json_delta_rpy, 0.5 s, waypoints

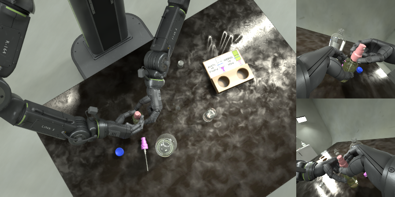R 451 -141 141, -24 86 -44, 95 30 6, 18, tips 13 24 104, 19 55 105, 5 55 105, -8 36 47, -19 35 43. L 453 -130 94, 13 -87 -47, -99 -15 1, 30, tips 12 -15 105, 20 -58 105, 5 -57 106, -9 -36 47, -18 -35 43. Base. Camera 662 -230 1287, -20 13 -97, 54 84 0

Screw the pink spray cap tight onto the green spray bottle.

{"right": {"position": {"x": 0.4, "y": 0.2, "z": -4.1}, "rotation": {"roll": 0.0, "pitch": 0.1, "yaw": 0.0}, "grip": 0.04, "thumb": {"thumb_x": 0.8, "thumb_y": 15.3, "thumb_z": -5.0}, "index": {"index_x": 0.0, "index_y": -6.0, "index_z": -1.1}, "middle": {"middle_x": -0.2, "middle_y": -8.5, "middle_z": -3.2}, "ring": {"ring_x": -0.1, "ring_y": -0.7, "ring_z": 0.7}, "little": {"little_x": 0.2, "little_y": 0.0, "little_z": 0.0}}, "left": {"position": {"x": -0.3, "y": -0.1, "z": 0.3}, "grip": 0.20, "thumb": {"thumb_x": 1.4, "thumb_y": -21.1, "thumb_z": -4.4}, "index": {"index_x": -1.2, "index_y": 10.8, "index_z": -2.9}, "middle": {"middle_x": 0.2, "middle_y": 10.3, "middle_z": -4.2}, "ring": {"ring_x": -0.3, "ring_y": 0.6, "ring_z": 0.4}, "little": {"little_x": 0.3, "little_y": 0.0, "little_z": 0.1}}, "base": {"forward": -0.1, "left": -0.2, "turn_left": 0.0}}
